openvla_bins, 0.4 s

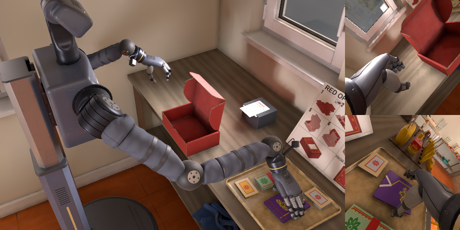R 413 308 1211, 5 78 62, 50 52 -69, 96, tips 15 -17 120, 21 111 122, 4 112 123, -12 112 119, -28 109 98. L -57 -168 1602, 22 75 63, -97 22 7, 44, tips 15 -17 125, 21 -76 126, 4 -76 125, -12 -77 122, -28 -79 109. Base. Camera 1808, -5 -78 -63

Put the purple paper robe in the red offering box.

128 133 132 128 128 128 255 128 131 130 128 122 131 128 122 130 128 122 130 128 123 132 128 128 128 128 128 128 118 128 128 128 128 128 128 128 128 128 128 128 128 128 128 128 128 128 128
